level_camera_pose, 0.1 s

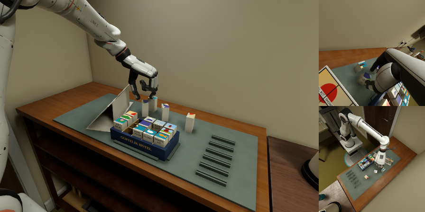R -51 324 722, 4 100 -1, 99 -4 15, 22, tips 21 36 176, 21 97 178, 9 61 106, -14 57 94, -31 55 85. Base. Camera 436, 2 46 89, 100 -5 0
R487581430504600499599496515022t500500500i500500500m500500500r500500500l500500500 B500500500

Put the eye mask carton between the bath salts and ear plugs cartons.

R487581430504600500599496515022r500500499
